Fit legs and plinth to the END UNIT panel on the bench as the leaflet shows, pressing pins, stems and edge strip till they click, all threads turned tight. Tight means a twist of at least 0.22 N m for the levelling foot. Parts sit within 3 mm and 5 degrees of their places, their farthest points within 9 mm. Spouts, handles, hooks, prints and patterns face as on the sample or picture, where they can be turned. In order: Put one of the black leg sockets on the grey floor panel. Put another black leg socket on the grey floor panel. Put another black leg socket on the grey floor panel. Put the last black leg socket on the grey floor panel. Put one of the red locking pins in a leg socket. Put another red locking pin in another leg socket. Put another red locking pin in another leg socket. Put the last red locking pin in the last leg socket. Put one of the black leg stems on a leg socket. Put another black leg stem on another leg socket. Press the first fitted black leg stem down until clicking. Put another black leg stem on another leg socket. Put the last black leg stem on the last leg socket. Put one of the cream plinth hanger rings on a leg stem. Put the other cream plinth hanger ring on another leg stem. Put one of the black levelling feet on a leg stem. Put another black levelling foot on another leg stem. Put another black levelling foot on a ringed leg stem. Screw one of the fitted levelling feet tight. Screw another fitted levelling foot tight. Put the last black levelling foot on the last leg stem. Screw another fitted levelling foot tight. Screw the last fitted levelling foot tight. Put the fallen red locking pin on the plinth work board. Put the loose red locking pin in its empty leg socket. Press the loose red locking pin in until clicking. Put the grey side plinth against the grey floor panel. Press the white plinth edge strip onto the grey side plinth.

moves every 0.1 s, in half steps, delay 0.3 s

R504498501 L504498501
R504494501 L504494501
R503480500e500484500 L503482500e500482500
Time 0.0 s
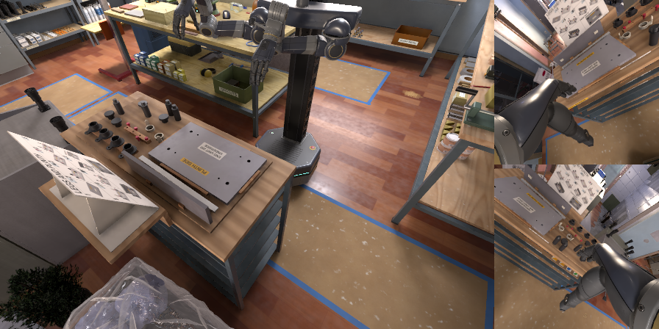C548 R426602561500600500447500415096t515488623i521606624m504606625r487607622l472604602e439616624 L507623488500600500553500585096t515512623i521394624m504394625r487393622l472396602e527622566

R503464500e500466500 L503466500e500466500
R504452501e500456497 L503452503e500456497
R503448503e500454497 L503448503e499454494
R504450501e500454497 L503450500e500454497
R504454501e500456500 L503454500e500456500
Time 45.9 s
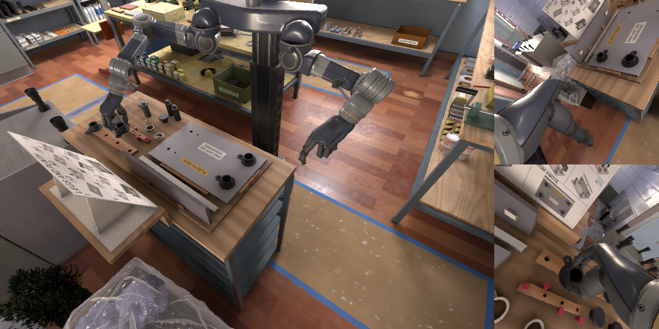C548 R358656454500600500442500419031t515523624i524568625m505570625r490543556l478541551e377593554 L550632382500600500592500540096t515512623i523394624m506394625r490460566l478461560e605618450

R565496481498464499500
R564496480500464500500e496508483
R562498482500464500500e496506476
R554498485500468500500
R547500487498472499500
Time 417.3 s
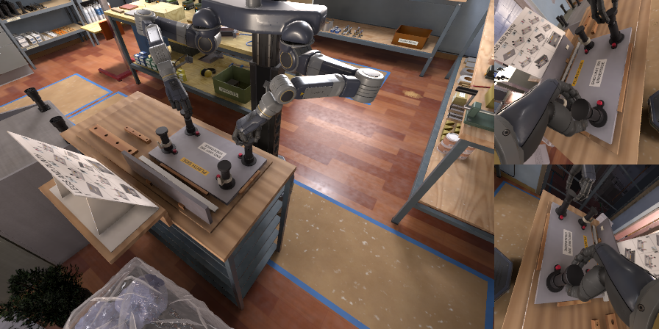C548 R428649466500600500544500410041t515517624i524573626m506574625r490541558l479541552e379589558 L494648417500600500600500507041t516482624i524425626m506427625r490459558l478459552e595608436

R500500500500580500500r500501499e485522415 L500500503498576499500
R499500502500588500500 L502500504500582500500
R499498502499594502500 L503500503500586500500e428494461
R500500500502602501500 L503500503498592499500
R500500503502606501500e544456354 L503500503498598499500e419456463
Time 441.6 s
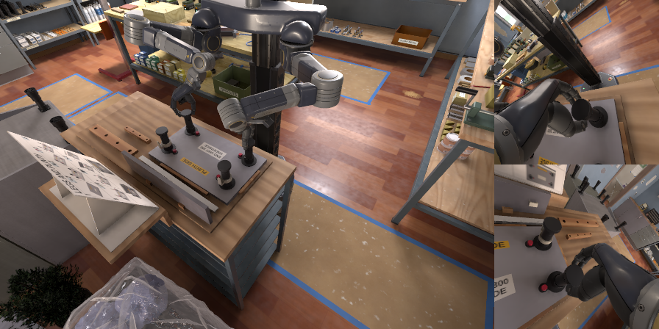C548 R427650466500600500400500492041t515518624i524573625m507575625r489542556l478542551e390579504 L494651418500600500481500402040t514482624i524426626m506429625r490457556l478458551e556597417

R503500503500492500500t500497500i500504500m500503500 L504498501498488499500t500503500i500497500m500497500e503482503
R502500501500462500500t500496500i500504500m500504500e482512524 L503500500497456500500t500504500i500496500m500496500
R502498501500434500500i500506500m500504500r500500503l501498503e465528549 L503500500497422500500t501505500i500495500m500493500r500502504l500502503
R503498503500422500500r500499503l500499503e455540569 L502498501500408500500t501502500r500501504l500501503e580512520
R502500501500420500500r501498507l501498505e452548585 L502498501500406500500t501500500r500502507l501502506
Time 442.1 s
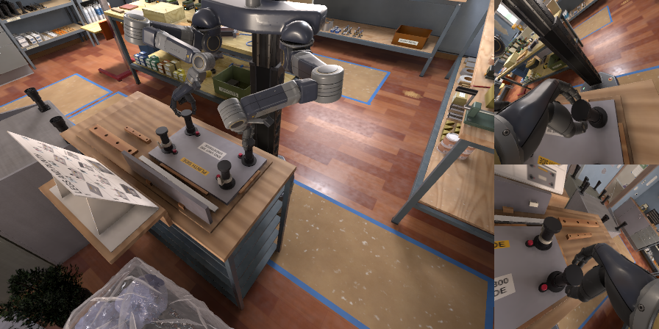C548 R427650466500600500401500488048t515514625i524577626m507577625r489542556l478542551e390579504 L494650418500600500486500401047t514486624i524423626m506426625r490457556l478458551e556593417

R500500503500420500500r500500504l500500503 L500500500499406502500r500500504l501501504
R500498503497422500500r500500503l500500503e468544614 L500498500499406502500r500500503l500500503e579484543
R502498501497420500500r500500502l500500502 L502498501499406502500r500500502l500500502
R500500503500420500500t500501500r500500502 L502498501500406500500r500500502e564494545
R500500503500424500500r500500502 L502500501500410500500e558500543
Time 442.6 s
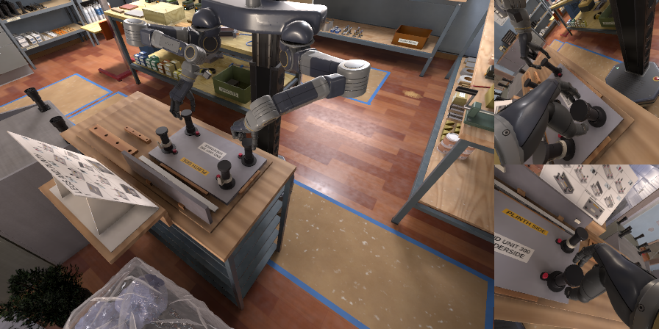C548 R427650466500600501435501424055t515512625i524582626m507581625r490541562l478540556e379588524 L494651417500600499567499426054t515488624i524419626m506419625r490459563l478460557e577593424

R502498501498426499500r500500502l501500501 L502500501499414502500r500500501l501500501e543490539
R502498501498432499500 L502498501499420502500r500501501e530486530
R500500500500438500500r500499501l500499501 L502498501500426503500e517494520
R500500500500440500500l500499501 L502498501500430503500r500501501l500501501e506506508
R502500501500440500500 L500498500500430500500e497506495
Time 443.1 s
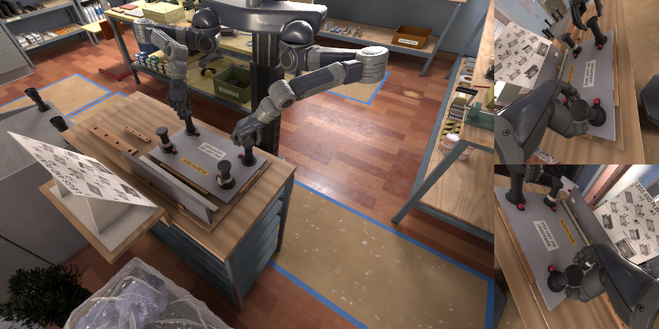C548 R428650466500600500501500400054t515512625i524582626m507581625r490541565l478540559e377597553 L495651417501600499600499502054t515488624i524419626m506419625r490459565l479460559e593589436

R500500503499440502500 L502500501500430500500e487524481
R500500503499436502500 L502500501500426500500e474544465
R502500504500430500500 L502498501500416500500
R503500503500424500500 L501498498500410500500
R502500501500422500500 L500500500498406499500
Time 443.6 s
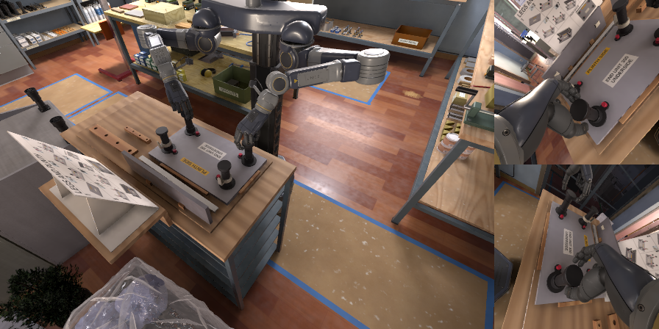C548 R427650466500600500555500416054t515512625i524582626m507581625r490540566l478539560e377604557 L495651417501600500578500563054t515488624i524419626m506419625r490460566l478461560e595591438

R500500503499420502500 L502500501498404499500
R500500503499420502500e499504426 L502500501498404499500e384482452
R502498501500432500500t500505500i499495500m500495500 L503500503498420499500t500495500i500505500m500505500e400460474
R503498503500460500500 L503498503498454499500e441458493
R502498504499486502500t500505500i500495500m500495500 L503496503501482498500t500495500i500506500m500505500
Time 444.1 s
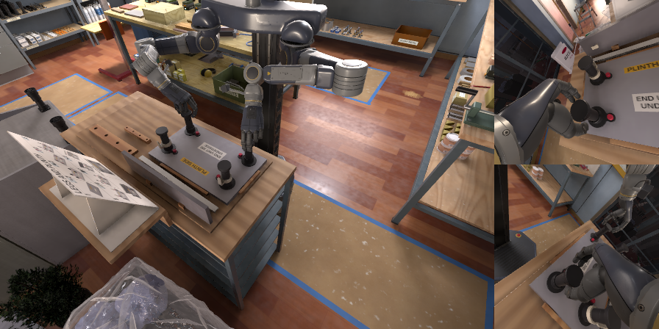C548 R428651467500600500597500474054t515512625i524582626m507581625r490540566l478539560e376613543 L495650417499600500503500600054t515488624i524419626m506419625r490460566l478461560e574592423

R502498504499500502500t500504500i500495500m500495500 L503496505501498498500t500496500i500506500m500505500
R502500501500514500500t500499500i500495500m499500500 L503498503500516500500t500501500i500506500m500505500
R502500501500534500500t500500499i500499500m500499500 L500500500500542500500t500499500i500502500m500501500e549520507
R502500501500548500500t501508499i500498499m500497499l501500499 L500500500501564498500t500490499i499504499m500502499r500499499l501499499
R502500501500552500500t502516498i499495499m500493499r500500497l501500497 L503500503500570500500t501481497i499507498m500505498r500500497l501500497e585536526
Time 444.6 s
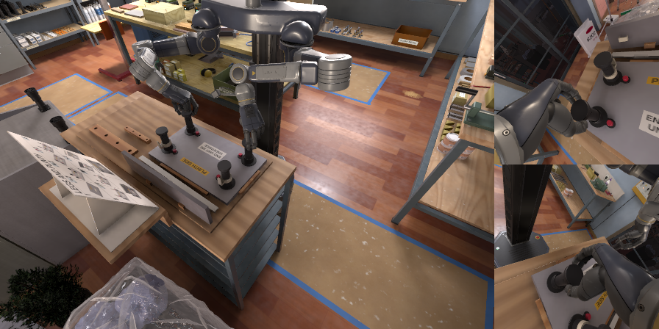C548 R428650467500600499600500498044t515516625i524575626m507575625r490540566l478539560e376613534 L495650418500600499475501597044t515484625i524425626m506425626r490460566l478461560e560586420

R502498501500554500500t502521496i499492498m499491497 L503500503500572500500t501479496i499510498m500508497l501500497
R503498500500554500500t502519496m499491497r500500497l501500497e501486545 L502500501500572500500r500500497l501500497
R501500498500552500500t502519496i499490498m500489497r500500497l501501497 L500500500500572500500t500481496i499512498m500509498r500500497l501500497
R502500501500552500500 L500500500500572500500r500500497
R502500501500554500500r500500497l500500498e503474537 L502500501502570501500r500500497l500500498e549518541
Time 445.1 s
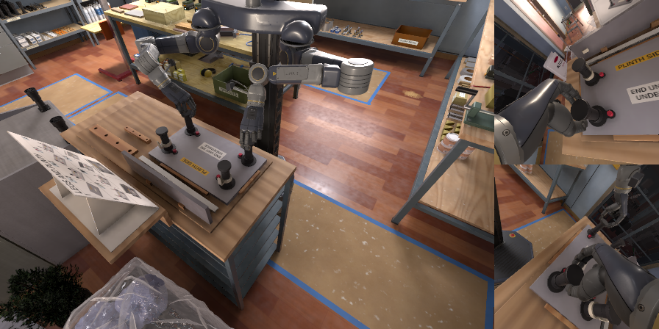C548 R428650467500600500589500454041t515518624i524574625m506575625r490540563l479539557e376613545 L495650417501600500534500594041t516482624i524426626m506427625r490460563l479461557e579592426

R500500500500554500500r500501497l500500498 L502500501502570501500
R502498501500554500500 L502500501500572500500r500499497l500499498
R502498501498554499500e506458515 L500500500500572500500
R500500503498554499500r500501498l500501499 L499500502500572500500t501483497i498511498m500508498r500499498l500499498
R500500503500554500500 L500498503500572500500t501486497i499509498m500507498
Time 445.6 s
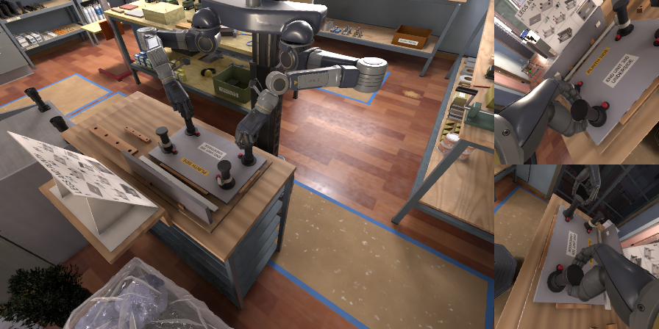C548 R428651466500600500555500417041t515518624i524574625m507575625r490540559l479540553e377606555 L495651417500600500585500552041t515482624i524426626m506427625r490460559l479461554e595598437

R502500501500554500500 L500500503500572500500t501486498m500506499r500499499l500499499e472534477
R502500501501554498500r499501499l500501499 L500500503498572499500t500486498
R499500502501546498500 L500500503498562499500t499484497m500506498r500499499l500499499
R499498502500524500500 L500500503500534500500t497482496i499511498m500507498r499499499
Lt497480496i499512498m500507498r499499499
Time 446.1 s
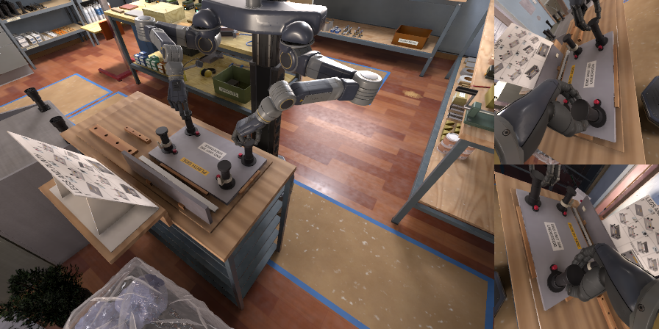C548 R428651466500600500508500400041t515518624i524574625m507575625r490542557l479541552e378595556 L494651417500600500599500487041t517483624i524426625m506427625r490459557l478459551e594608435

Lt496480496r500499499
L502500504500502500500m501507498r500499500
Lt495480496
hold
R502500501500508500500 L503500503498506499500
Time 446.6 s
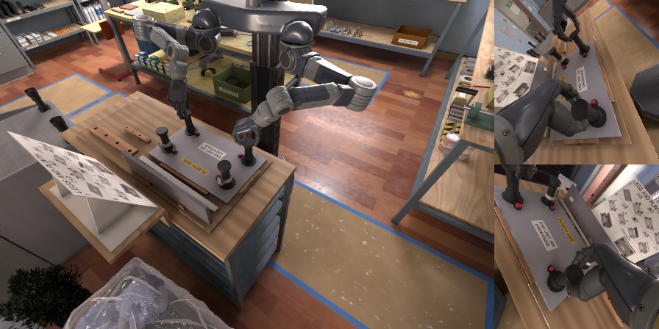C548 R427651466500600500492500400041t515518624i524574625m507575625r490542556l478542551e377593552 L494651417500600499594500467041t518482624i524426626m505428625r490458556l478458551e589612432

R502500501500522500500 L502500501498516499500
R502498501500528500500 L500500503500522500500
R500498500500518500500
hold
hold
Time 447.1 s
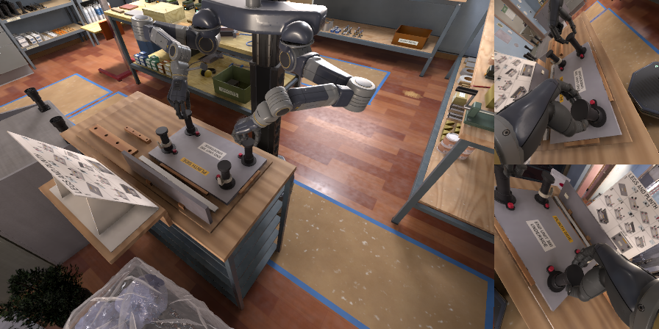C548 R427651466500600500482500402041t515518624i524574625m507575625r490542556l478542551e377593550 L494651417500600499592499460041t517482624i524426626m506427625r490457556l478458551e588612431

R500500503500524500500 L502500504500512500500t494480496e492492494
R500500503500544500500e494516438 L502500501501518498500
R502500501499532502500 L502500501501514498500
Rt504519496i499491499m499489497r500501499
Re498506496
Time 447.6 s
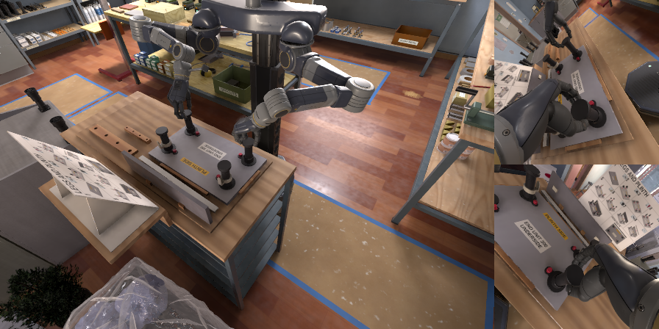C548 R427651466500600500466500406041t514518624i524574625m507575625r490542556l478542551e377591545 L494651417500600499588500453040t517482624i524426626m506428625r490457556l478458551e587612430

Lt492481495
hold
Rt506520496
R500498503500502500500
R500500503500508500500 L502500501500506500500
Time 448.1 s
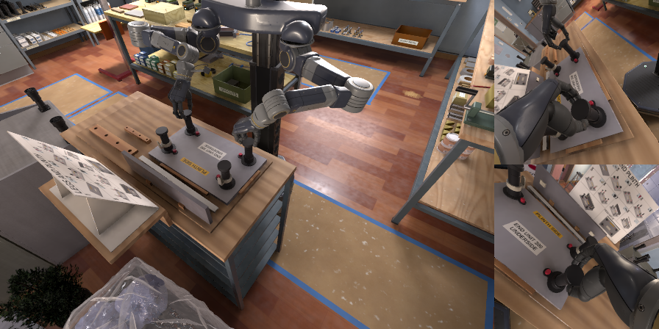C548 R427651466500600499457499410041t514518624i524573625m506574625r490543556l478542551e376595539 L494651417500600500587500450040t517482624i524425626m506428625r490457556l478458551e585611429

R500500503500518500500 L503500503500514500500
R502500501500518500500 L503500503500516500500t491481496
R502500501500510500500
hold
R500500503500502500500
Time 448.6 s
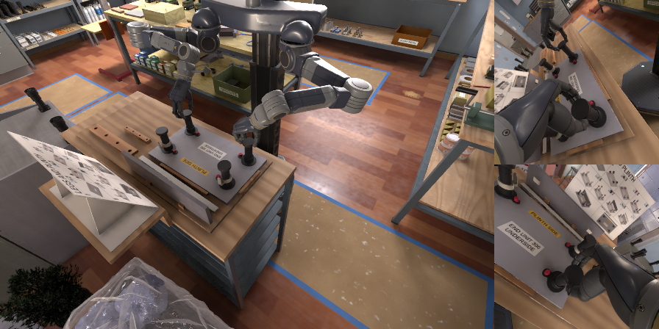C548 R427651466500600499450499413041t515518624i524573625m506574625r490543556l478542551e376595537 L494651417500600500584500446040t517482624i523425626m506428625r490457556l478458551e585611429

hold
R502500501500508500500
R502500501500518500500
R500500503500518500500
R500500503500510500500
hold
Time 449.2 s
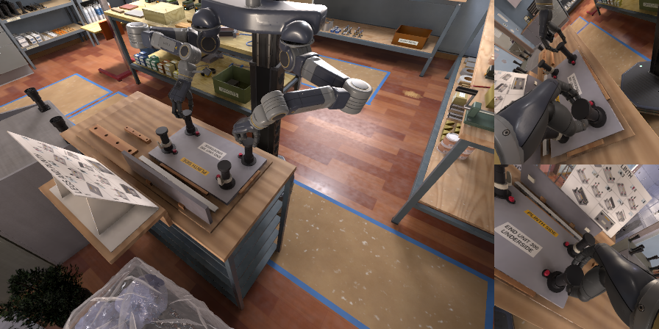C548 R427651466500600499447499416041t514518624i524573625m506574625r490543556l478542551e376594534 L494651417500600500583500445040t517482624i523425626m506428625r490457556l478458551e584612428

R502500501502502501500
Rt507520496
R500500503500502500500
R500500503500508500500
R500500503500516500500
